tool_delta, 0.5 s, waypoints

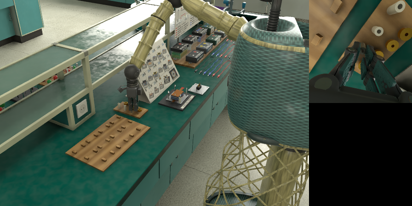R -129 1056 1627, 0 100 0, 16 0 99, 13. Base. Camera 1934, 0 53 85, 100 0 0

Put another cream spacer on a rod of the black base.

R481513419500500502496 B500500500
